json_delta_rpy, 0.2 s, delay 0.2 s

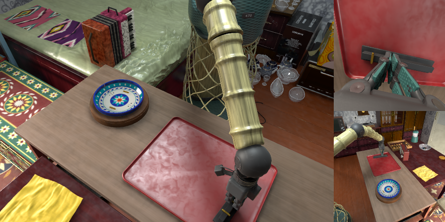R 985 -263 49, 1 0 -100, -62 79 0, 5. Camera 1304 -523 829, -68 9 -73, 12 99 1

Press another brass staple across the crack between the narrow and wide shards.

{"arm": {"position": {"x": -4.2, "y": -2.9, "z": 22.6}, "rotation": {"roll": 0.0, "pitch": 0.0, "yaw": -1.5}, "grip": 0.00}}
